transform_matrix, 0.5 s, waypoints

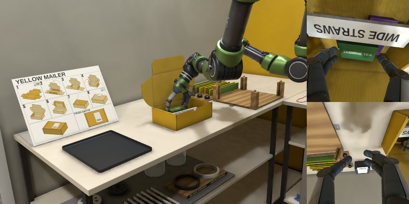R 528 -266 966, 42 0 -91, 0 100 0, 28, tips 0 -23 145, 12 22 146, -12 22 146. L 598 1 867, 34 -1 -94, 1 100 0, 95, tips 0 56 145, 12 -56 146, -12 -56 146. Base. Camera -402 1020 1306, 72 -63 -28, -67 -74 -5
right matrix: -0.907 0.001 0.421 0.528 0.000 1.000 -0.003 -0.266 -0.421 -0.003 -0.907 0.966; gripper: 0.028; thumb: 0.000 -0.023 0.145; index: 0.012 0.022 0.146; middle: -0.012 0.022 0.146
left matrix: -0.939 0.014 0.344 0.598 0.013 1.000 -0.005 0.001 -0.344 -0.001 -0.939 0.867; gripper: 0.095; thumb: 0.000 0.056 0.145; index: 0.012 -0.056 0.146; middle: -0.012 -0.056 0.146
base: 0.000 0.000 0.000

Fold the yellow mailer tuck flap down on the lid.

right matrix: -0.908 0.001 0.418 0.528 0.000 1.000 -0.003 -0.266 -0.418 -0.003 -0.908 0.966; gripper: 0.027; index: 0.012 0.021 0.146
left matrix: -0.953 0.133 0.273 0.591 0.102 0.987 -0.124 -0.016 -0.286 -0.091 -0.954 0.969; gripper: 0.056; thumb: 0.000 0.035 0.145; index: 0.012 -0.035 0.146; middle: -0.012 -0.034 0.146
base: -0.001 0.000 0.000
